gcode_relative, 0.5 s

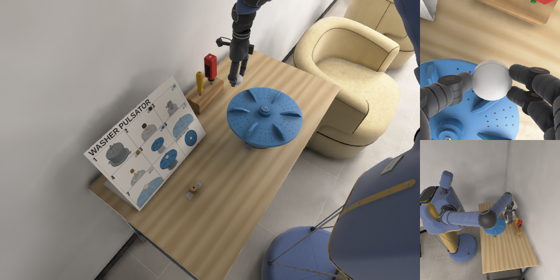R 735 -195 219, 1 1 -100, 31 -95 0, 42, tips 0 -32 176, 15 32 178, -15 32 178. Base. Camera 334 503 940, 34 -45 -82, -80 -60 0

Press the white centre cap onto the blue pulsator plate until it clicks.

G91 G1 X-108.7 Y17.4 Z0.1 A0.0 B0.0 C0.0 S27.2
